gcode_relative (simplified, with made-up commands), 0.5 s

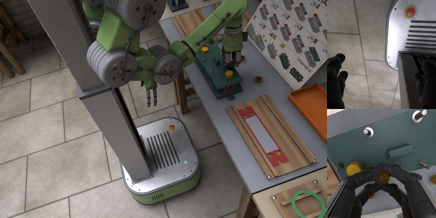R 396 -97 883, 0 0 -100, 26 97 0, 0, tips 20 -1 143, 18 6 145, -18 2 143, -18 -4 145. L 66 215 525, -24 12 -96, -2 -99 -12, 126, tips 18 74 147, 18 -74 147, -18 -74 147, -18 74 147. Base. Camera 21 -769 1601, 7 62 -78, 94 -30 -15

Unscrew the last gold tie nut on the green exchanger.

T1 G91 G1 X0.6 Y-0.6 Z-0.6 A0.0 B0.0 C62.3 S0.0
T1 M100 (thumb) -0.1 -0.7 1.1
T1 M100 (ring) 0.0 -0.4 1.1
